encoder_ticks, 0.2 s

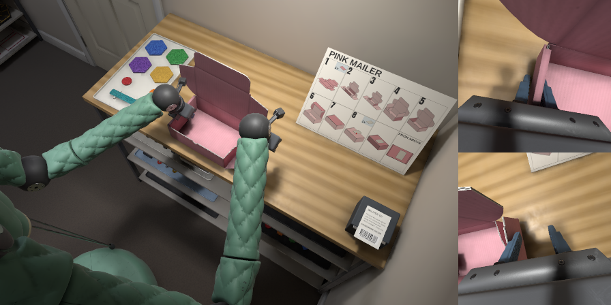R joints 15 43 -19 107 35 -81 26, 760 -423 125, 42 -1 -91, -2 -100 0, 54. L joints 17 -6 -30 90 -9 -86 29, 767 -85 23, 41 0 -91, -2 -100 -1, 20. Torso joints 916. Base. Camera 216 -646 1095, 40 28 -87, 54 -84 -2
2221,2537,1836,3262,2448,1123,2347,54,2239,1982,1710,3076,1949,1069,2373,20,916,0,0,2048

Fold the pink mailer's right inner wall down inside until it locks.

2233,2517,1818,3273,2427,1104,2366,54,2236,1984,1709,3077,1946,1079,2375,20,915,0,0,2048
